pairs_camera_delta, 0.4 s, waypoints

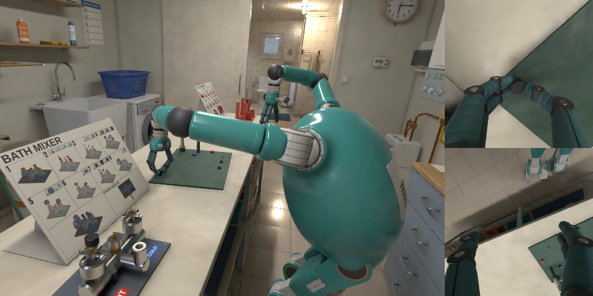R 231 -125 1318, -4 94 34, -58 25 -78, 126, tips 0 -75 146, 12 74 147, -12 74 147. L -259 91 1143, -7 95 31, 78 -14 60, 16, tips 0 17 146, 12 -17 147, -12 -15 147. Base. Camera 501, 5 -94 -33

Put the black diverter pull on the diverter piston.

L: position x=+0 y=-6 z=-2 grip=-16 thumb thumb_x=+0 thumb_y=-13 thumb_z=-5 index index_x=+0 index_y=+10 index_z=-3 middle middle_x=+0 middle_y=+8 middle_z=-3 | base forward=+0 left=+0 turn_left=+0.0
